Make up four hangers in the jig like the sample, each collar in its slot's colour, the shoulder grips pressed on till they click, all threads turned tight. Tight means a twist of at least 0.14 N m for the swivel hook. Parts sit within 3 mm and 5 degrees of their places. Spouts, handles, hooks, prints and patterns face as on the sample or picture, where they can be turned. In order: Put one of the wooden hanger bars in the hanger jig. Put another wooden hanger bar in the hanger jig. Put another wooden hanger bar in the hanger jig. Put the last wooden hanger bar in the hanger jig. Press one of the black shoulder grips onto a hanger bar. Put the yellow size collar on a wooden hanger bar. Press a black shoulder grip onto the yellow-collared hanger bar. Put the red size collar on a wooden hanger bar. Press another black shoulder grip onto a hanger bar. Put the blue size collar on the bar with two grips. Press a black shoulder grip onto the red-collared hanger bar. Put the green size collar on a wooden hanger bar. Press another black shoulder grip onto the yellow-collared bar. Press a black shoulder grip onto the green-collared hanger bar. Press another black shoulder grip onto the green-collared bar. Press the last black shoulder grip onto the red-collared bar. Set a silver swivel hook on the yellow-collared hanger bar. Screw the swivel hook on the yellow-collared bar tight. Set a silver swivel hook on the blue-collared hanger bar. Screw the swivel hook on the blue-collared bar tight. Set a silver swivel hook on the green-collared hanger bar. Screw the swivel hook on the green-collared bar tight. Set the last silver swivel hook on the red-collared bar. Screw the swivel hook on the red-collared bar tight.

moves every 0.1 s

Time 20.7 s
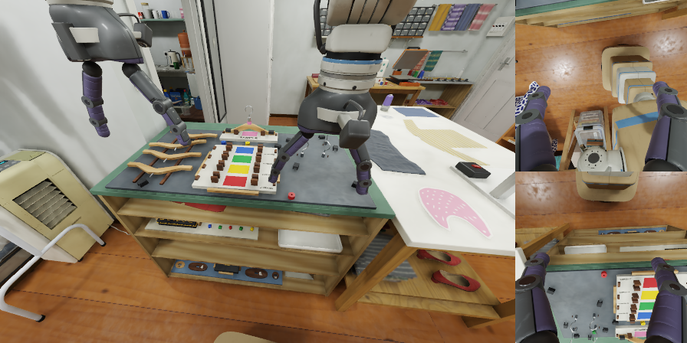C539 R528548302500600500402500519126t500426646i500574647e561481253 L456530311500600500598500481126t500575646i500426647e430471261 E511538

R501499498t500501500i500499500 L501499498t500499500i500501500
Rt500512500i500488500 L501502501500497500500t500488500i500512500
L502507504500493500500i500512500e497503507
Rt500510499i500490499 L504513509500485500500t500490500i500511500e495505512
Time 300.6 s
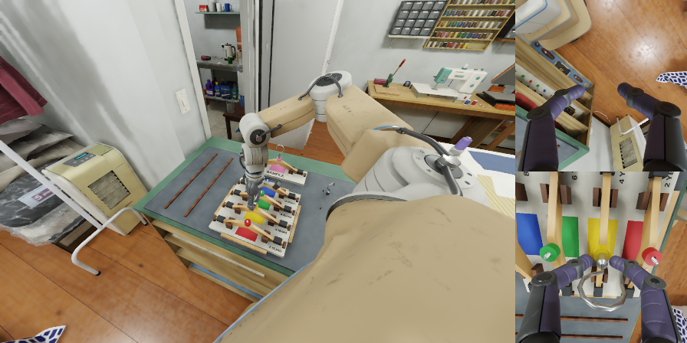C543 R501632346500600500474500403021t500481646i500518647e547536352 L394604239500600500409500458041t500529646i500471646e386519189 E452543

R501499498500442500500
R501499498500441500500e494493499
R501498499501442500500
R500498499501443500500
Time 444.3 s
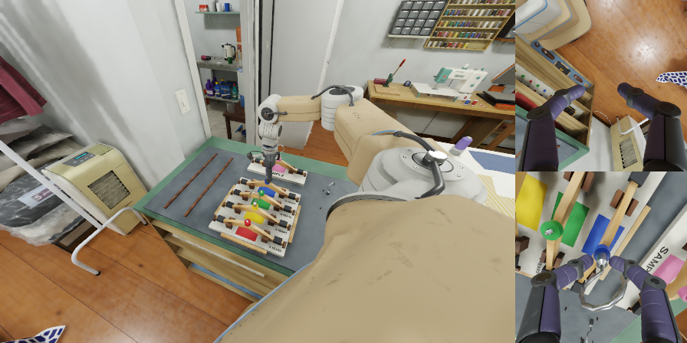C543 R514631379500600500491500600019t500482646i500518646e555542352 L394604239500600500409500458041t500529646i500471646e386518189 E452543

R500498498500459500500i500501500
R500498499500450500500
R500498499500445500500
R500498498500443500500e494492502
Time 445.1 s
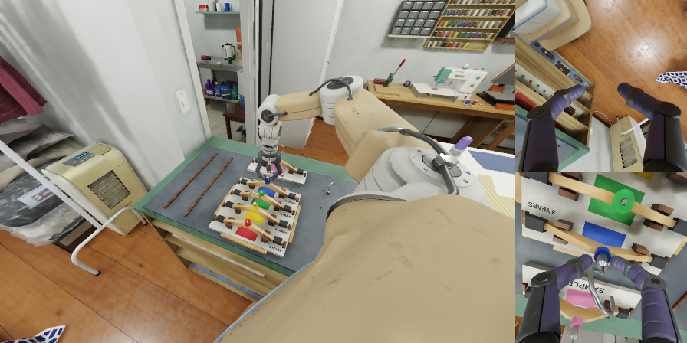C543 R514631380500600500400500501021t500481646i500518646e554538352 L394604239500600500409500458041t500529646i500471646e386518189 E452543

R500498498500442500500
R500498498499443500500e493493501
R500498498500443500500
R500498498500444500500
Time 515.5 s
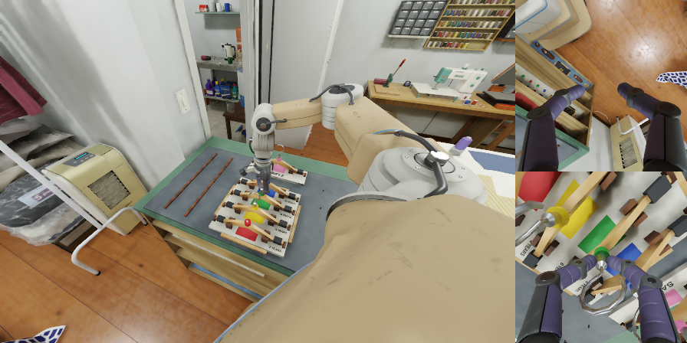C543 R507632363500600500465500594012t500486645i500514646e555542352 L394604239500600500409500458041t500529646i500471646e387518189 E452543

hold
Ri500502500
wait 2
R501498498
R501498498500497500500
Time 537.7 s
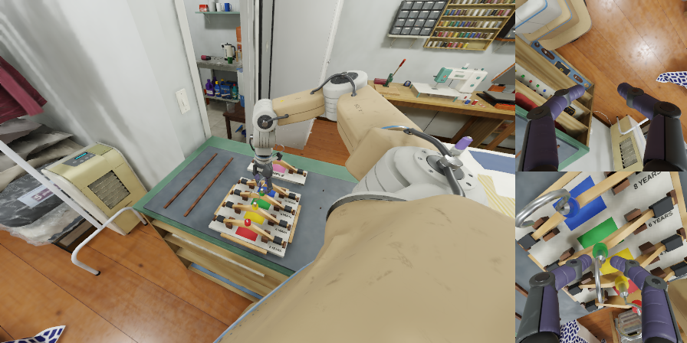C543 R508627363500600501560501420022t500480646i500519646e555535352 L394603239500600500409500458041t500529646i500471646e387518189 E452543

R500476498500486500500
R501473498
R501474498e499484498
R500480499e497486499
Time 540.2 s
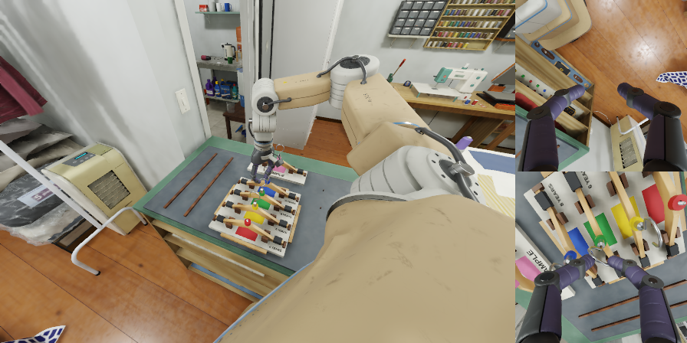C543 R507615363500600500419500441016t500484646i500516647e556528351 L394603239500600500409500458041t500529646i500471646e387518189 E452543

R500499499500522500500t500503499i500497499
R500499498500521500500e496496500
R500499498500521500500i500496499
R500499499500522500500e496496500
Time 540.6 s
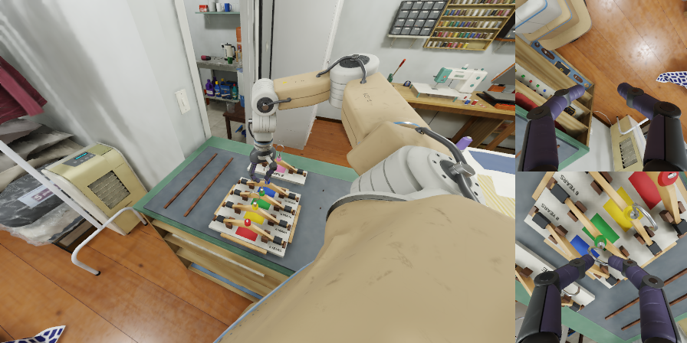C543 R507615363500600500405500468016t500483646i500516647e556527351 L394604239500600500409500458041t500529646i500471646e387518189 E452543

R501500499500521500500t500504499
R500499499500518500500i500495499
R500500498500515500500
R500500498500509500500t500505498i500494498
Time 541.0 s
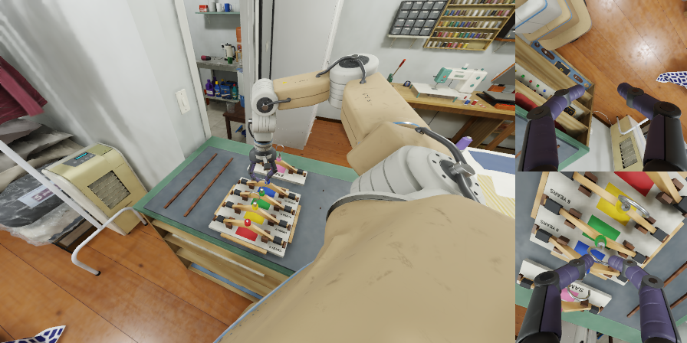C543 R507616363500600500400500490017t500483647i500517647e556527351 L394604240500600500409500458041t500529646i500471646e386518190 E452543

R501500499500504500500
Rt500506498i500493498
hold
R500500498500501500500t500506498
R500500498500503500500t500507498i500492498
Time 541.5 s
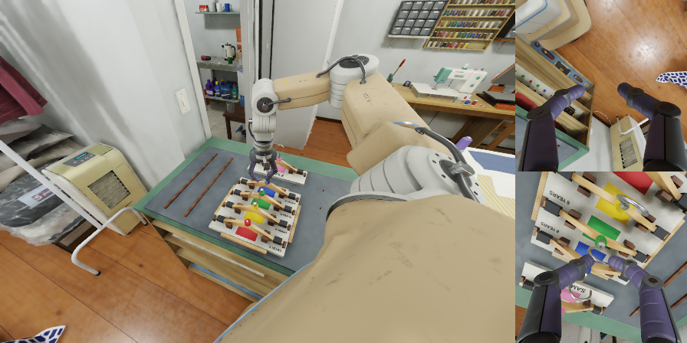C543 R507616363500600499400500492016t500483646i500516647e556527351 L394604240500600500409500458041t500529646i500471646e387518190 E452543

R500500499500506500500
hold
Rt500507498i500491498
Rt500508498
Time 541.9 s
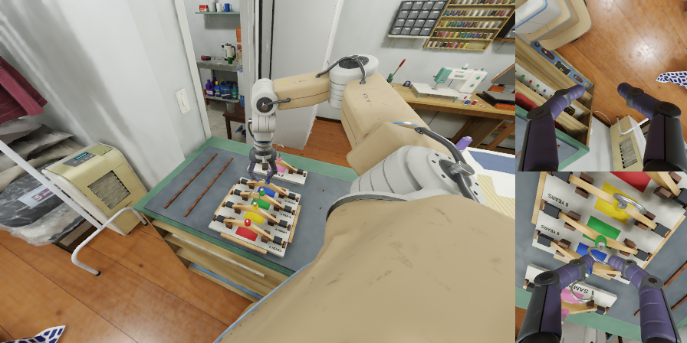C543 R507616363500600499400500497016t500484646i500516647e556527351 L394604240500600500409500458041t500529646i500471646e386518190 E452543

Ri500491497
R501499498t500502498i500497498
R501498498t500500497i500499497
R500496499t500499497i500500497
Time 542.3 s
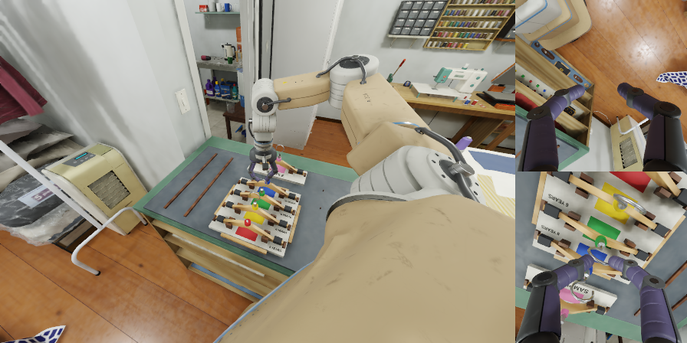C543 R508615363500600499400500497018t500482645i500517646e556527351 L394604239500600500409500458041t500529646i500471646e387518189 E452543

R500492499t500498499i500500498
R500488498t500498500i500501499e497489498
R501490498t500497501i500503501e497492499
Rt500497502i500504502e498498500
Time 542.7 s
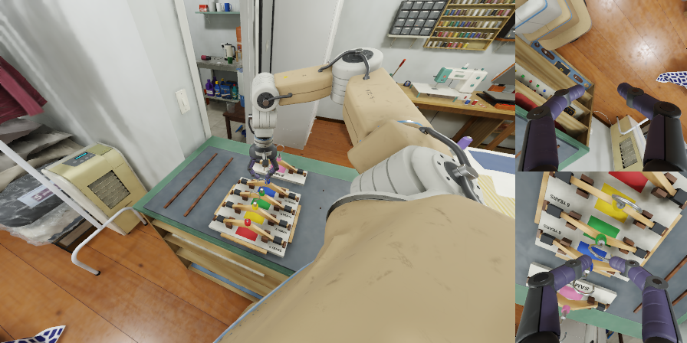C543 R507612363500600499400500497022t500480645i500518645e556525351 L394604239500600500409500458041t500529646i500471646e387518189 E452543

Ri500504502
hold
hold
hold
R501492498500500501500
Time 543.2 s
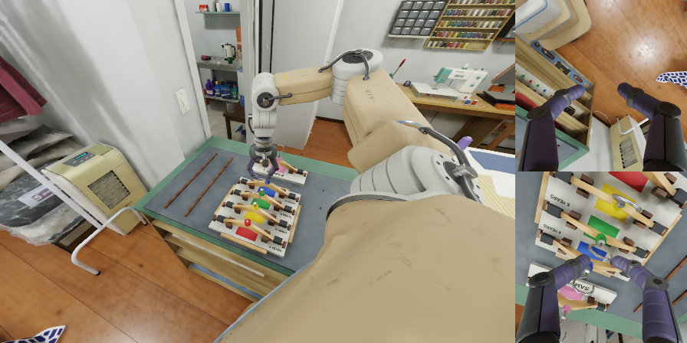C543 R507612363500600499400500497027t500478646i500521647e556525351 L394604239500600500409500458041t500529646i500471646e387518189 E452543

R505487499498499505500
R522485501495493515500
R541488502494485524500
R557494503500477526500
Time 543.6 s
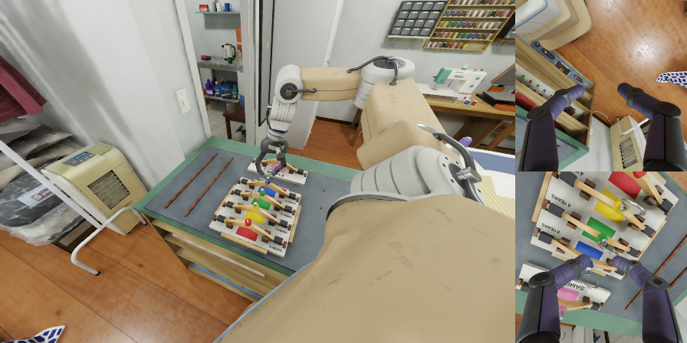C543 R516607363482598493403481488027t500478646i500521647e577529346 L395604239500600500409500458041t500529646i500471646e387518189 E452543

R563502503507472523500
R562507502514471517500e557539456
R563509502519471513500e548526453
R563509502522472508500e540506452
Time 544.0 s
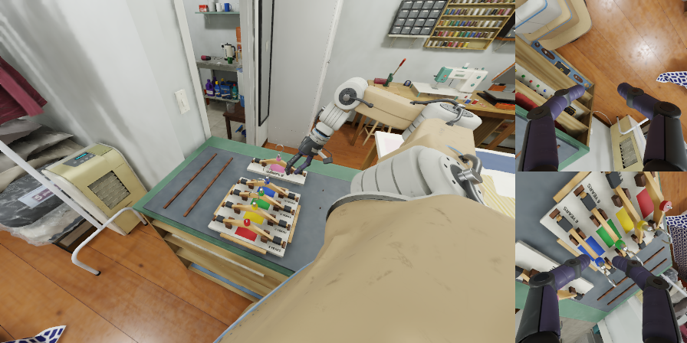C543 R539609365458590496424462448027t500478646i500522647e602545327 L394604239500600500409500458041t500529646i500471646e386518189 E452543

R565509503524472504500e533491457
R563509503525473500500e525487462
R563510503525473497500
R561512503523473493500
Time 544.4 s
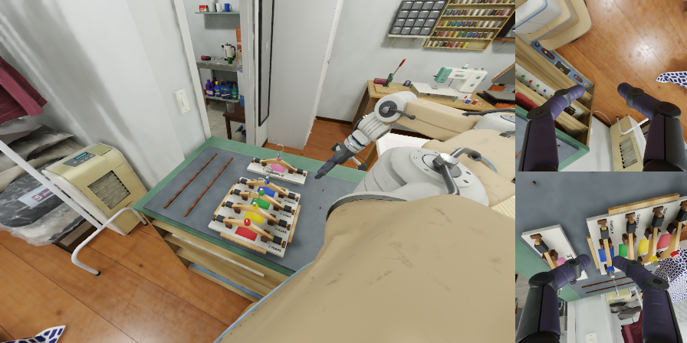C543 R566614368454588509453484413027t500478646i500522647e614541310 L394603240500600500409500458041t500529646i500471646e386518190 E452543

R561513503521473490500
R560513503519472487500
R561514503516471485500
R559515503512470482500
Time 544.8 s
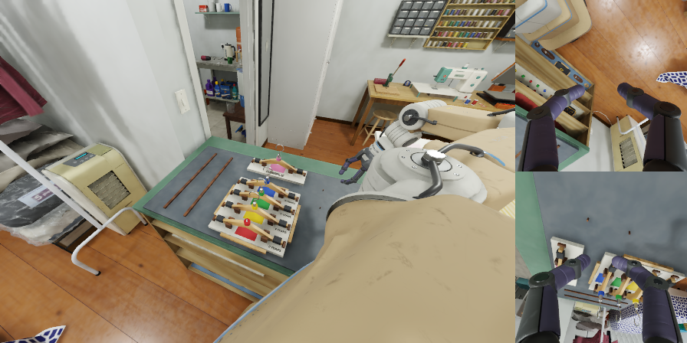C543 R591620370464592516491514401027t500478646i500521647e616536306 L394603240500600500409500458041t500529646i500471646e386518190 E452543

R557516503507471480500
R554517504500473477500
R547517504494477476500
R528514503491486480500
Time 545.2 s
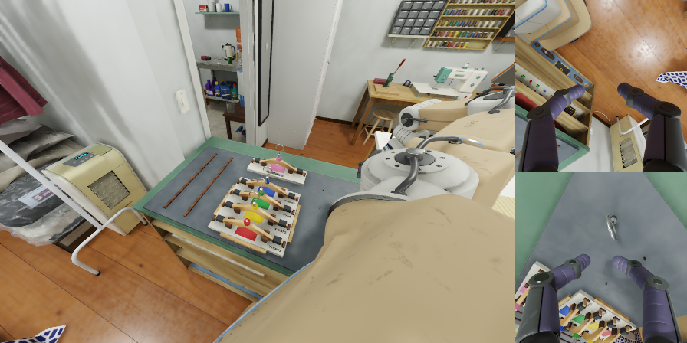C543 R614627371487599508532512406027t500478646i500522647e609532318 L393603240500600500409500458041t500529646i500471646e386518190 E452543

R513509501492494485500
R503504499495499492500
R500500498498500497500
hold
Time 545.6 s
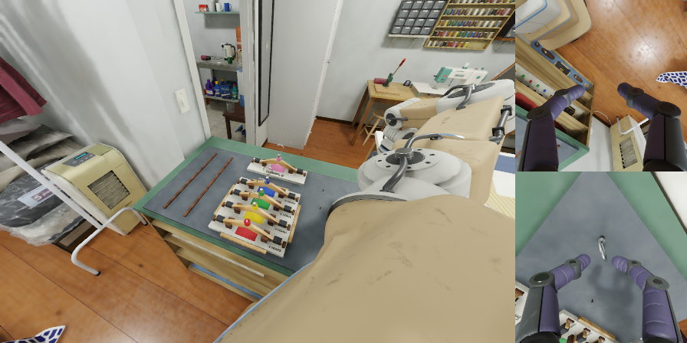C543 R619630372500600500538500407027t500478646i500522647e605533324 L394603239500600500409500458041t500529646i500471646e386518189 E452543

hold
hold
hold
R499499499
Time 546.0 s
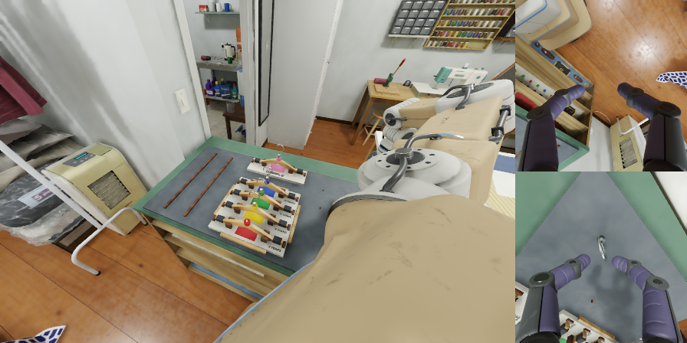C543 R618630372500600500538500407027t500478646i500522647e605533325 L394603240500600500409500458041t500529646i500471646e386518189 E452543

R499499499
hold
hold
R500505497
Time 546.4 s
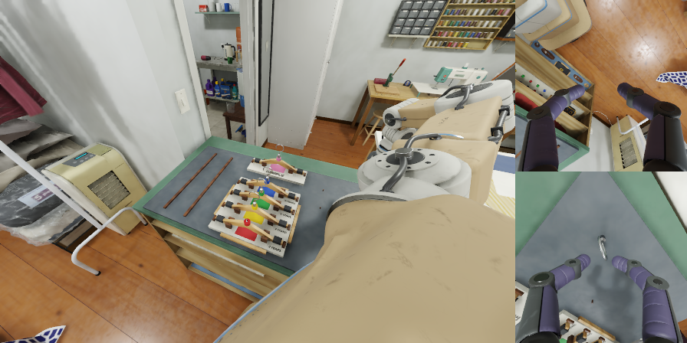C543 R618630372500600500538500407027t500478646i500522647e604533325 L394603239500600500409500458041t500529646i500471646e386518189 E452543

R501513496
R501526497500501500500
R500536498
R500539499
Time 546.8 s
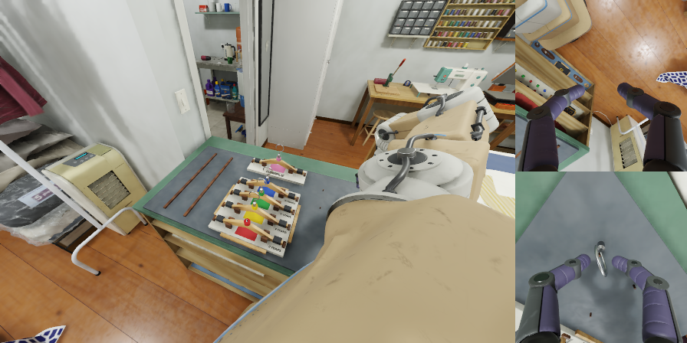C543 R618643371500600499537499407027t500478646i500522647e602538328 L394603240500600500409500458041t500529646i500471646e386518189 E452543

R500535499
R500524498
R500513497
R500505498
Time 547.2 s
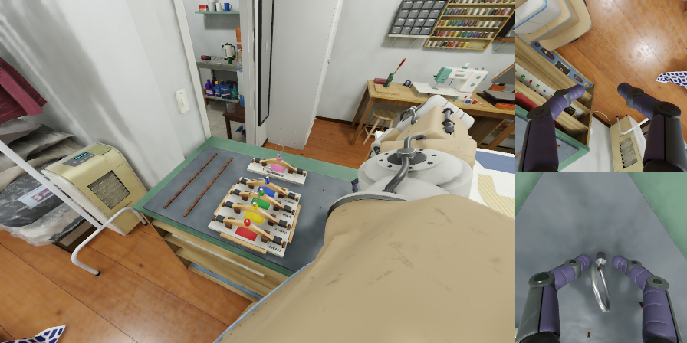C543 R618653371500600499537499407027t500478646i500522647e598543332 L394603239500600500409500458041t500529646i500471646e386518189 E452543

hold
R500498499501500500500
hold
R500498498
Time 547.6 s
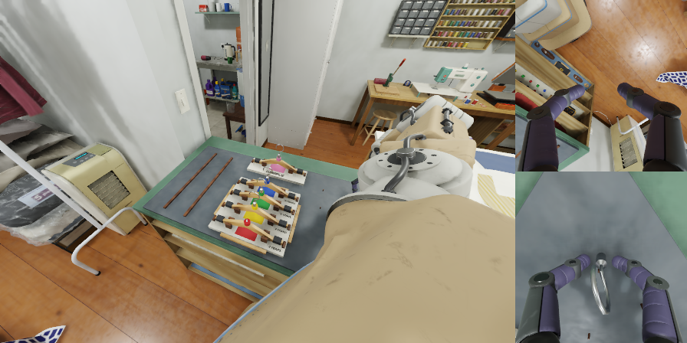C543 R618653371500600500537500407027t500478646i500522647e597543333 L394603239500600500409500458041t500529646i500471646e386518189 E452543

Rt500506500i500495500
R500499498
Rt500506500i500495500
R500499499t500506500i500495500
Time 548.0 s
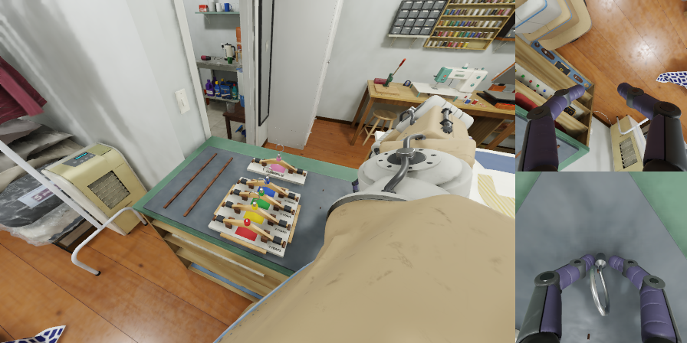C543 R618653371500600500537500407015t500485646i500517647e597543333 L394603239500600500409500458041t500529646i500471646e386518189 E452543

Rt500506500i500495500
Ri500495500
Rt500502499i500497499
Rt500506497i500491496
Rt500510495i500485493
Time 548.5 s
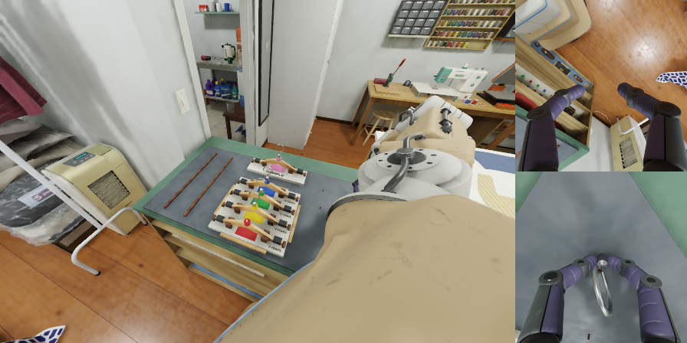C543 R618653371500600500537500407009t500488646i500514647e597543333 L394603239500600500409500458041t500529646i500471646e386518189 E452543

R500497498t500511495i500484493
R500491498t500511495i500484493
R498483495501500501500
R489474481505500506500e525472473 Le500500502
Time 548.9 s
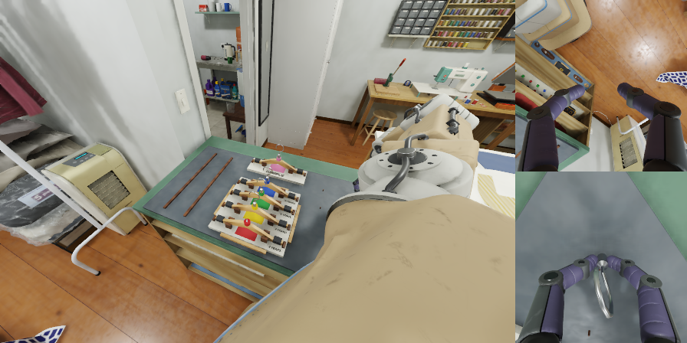C543 R618650371500600500537501407008t500489646i500513646e600541331 L394603239500600499409500458041t500529646i500471646e386518189 E452543

R477468468509499512500
R461467467509499513500
R448472473507499512500
R440477480503499509500
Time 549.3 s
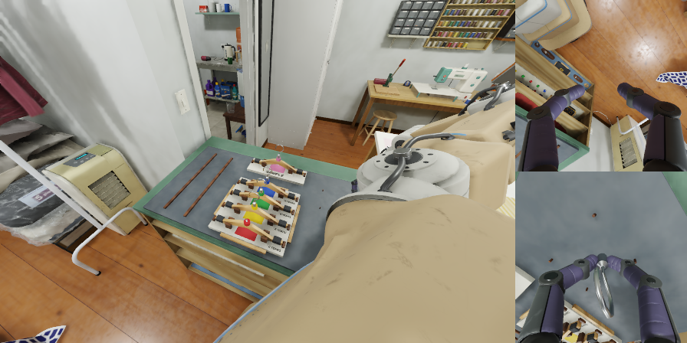C543 R603639360484598512537517409008t500489646i500513646e611527314 L393604240500600500409500458041t500529646i500471646e385518190 E452543

R437480483500498508500
R435483484498498507500e501497496
R436484484497498506500e499501502
R437486484495498504500e495505512
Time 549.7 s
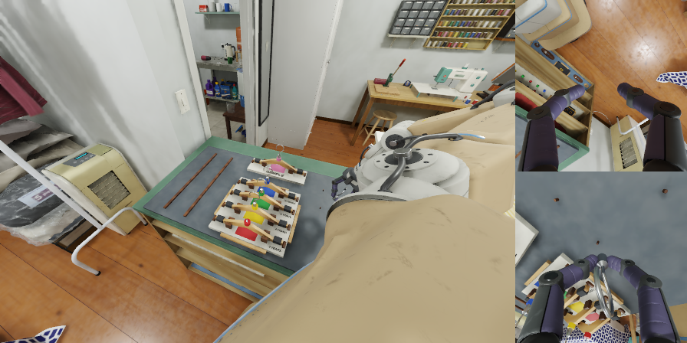C543 R577632353476596510538519409008t500489646i500513646e612524310 L394604240500600499409500458041t500529646i500471646e386518190 E452543

R435486483494498503500e491508521
R435488482493498502500e486513528
R437488482493499501500e482517532
R438490479493499499500
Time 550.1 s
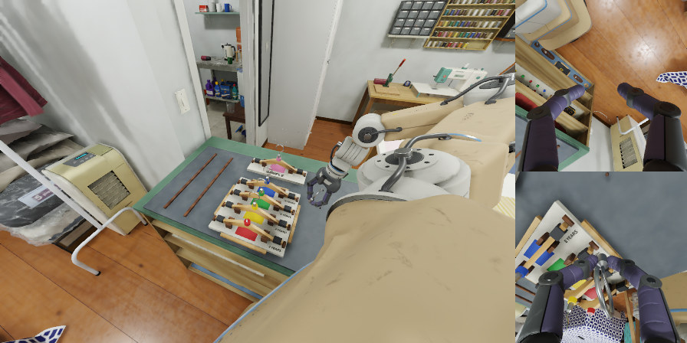C543 R551627346473596501539512409007t500489646i500513646e608529320 L394604240500600499409500458041t500529646i500471646e386518190 E452543

R436489477493498498500
R438490475493498496500
R437490473494498495500
R438490471496499493500e427530547
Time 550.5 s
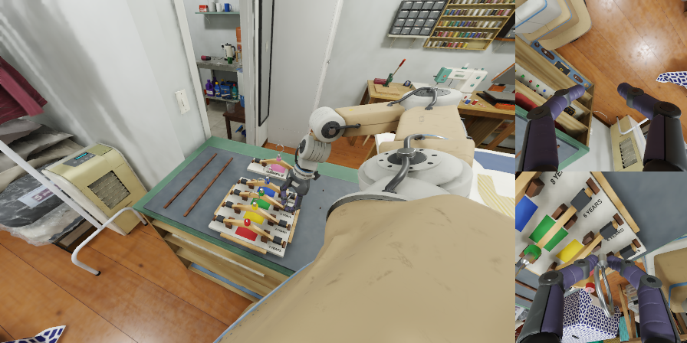C543 R525623337478597492542501409007t500489646i500513646e590540339 L394604240500600500409500458041t500529646i500471646e386518190 E452543

R438491470498499491500e412519542
R439492475502499489500e399501533
R443495481505499488500e396487518
R457498493508499489500e416482506
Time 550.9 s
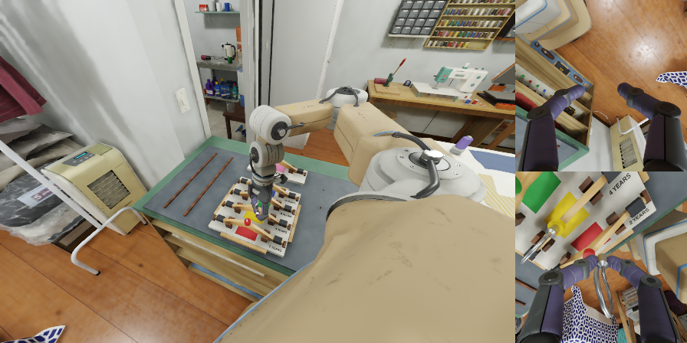C543 R500621327493600493543496410008t500489646i500513646e551543352 L394604239500600499409500458041t500529646i500471646e386518189 E452543

R474501503507499493500e446485499
R491502505505500496500
R498498502
hold
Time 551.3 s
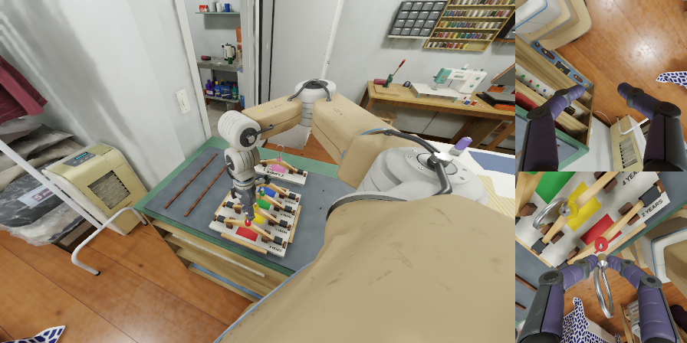C543 R494622329501600500543500410008t500489646i500513646e538539352 L394604239500600500409500458041t500529646i500471646e387518189 E452543

hold
hold
hold
hold
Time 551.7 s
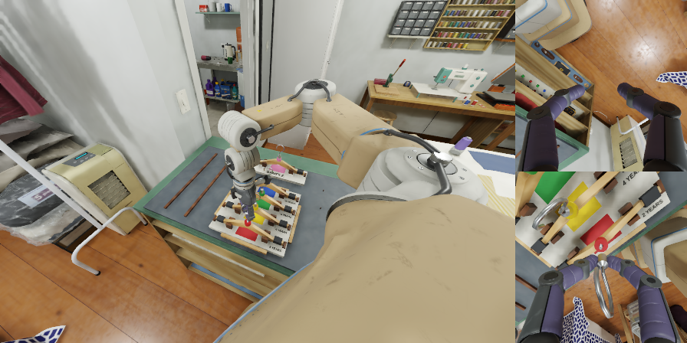C543 R494622329500600500543500410008t500489646i500513646e538539352 L394604239500600500409500458041t500529646i500471646e387518189 E452543

hold
R502499498
hold
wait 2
R500503501499500500500
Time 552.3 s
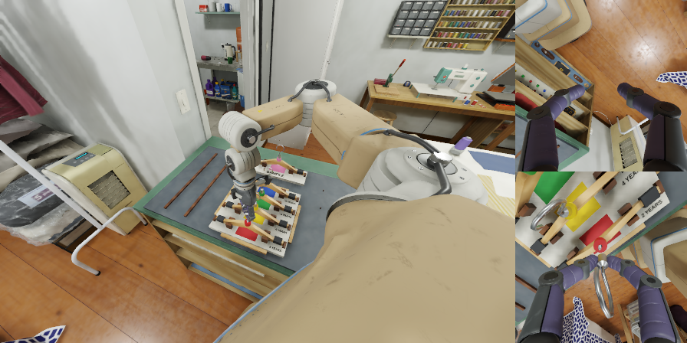C543 R494622328500600500543500410008t500489646i500513646e538539352 L394604239500600500409500458041t500529646i500471646e387518189 E452543

R499508502498500500500e500501500
R500513502498500500500e497500501
R500515501498499500500e497500500
R501514500e496501500
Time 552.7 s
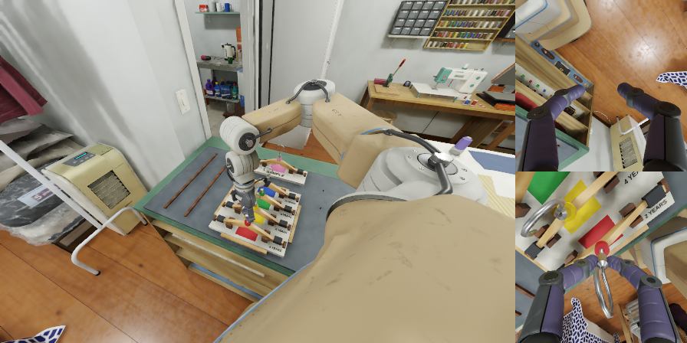C543 R494627329501600497544497410008t500489646i500513646e538539352 L394604239500600500409500458041t500529646i500471646e387518189 E452543

R501510499500500500500e495500500
R500506499e496500499
R500504498e496498499
R501502498
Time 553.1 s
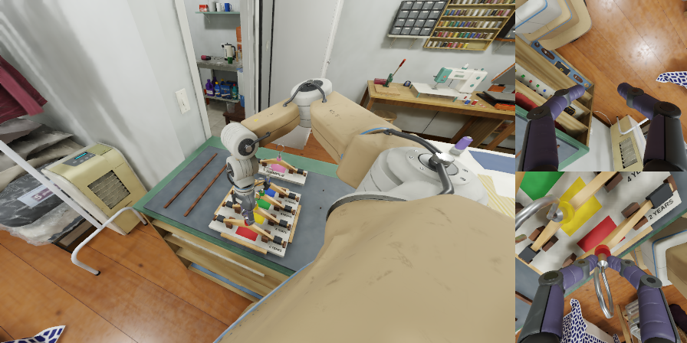C543 R494631329501600497544497410007t500489646i500513646e537539351 L394604239500600500409500458041t500529646i500471646e387518189 E452543

R501500499
hold
hold
R501500499500515500500t500513494i500479490
